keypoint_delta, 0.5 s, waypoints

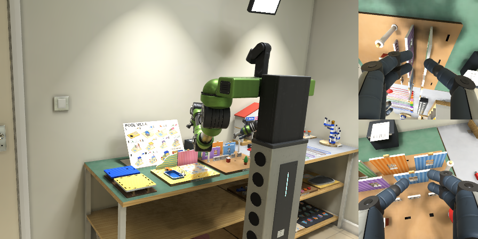R 445 506 2090, -37 61 70, 88 -2 48, 29, tips 0 -24 146, 12 22 147, -12 22 147. L 173 515 2038, 31 95 5, -52 12 85, 18, tips 0 18 145, 12 -17 147, -12 -17 147. Base. Camera 680, 1 19 98, 100 -5 0

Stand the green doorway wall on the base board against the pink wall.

R500500500496500498504500502t500500500i500500500m500500500 L533526542492502490488503498t500500500i500500500m500500500 B500500500
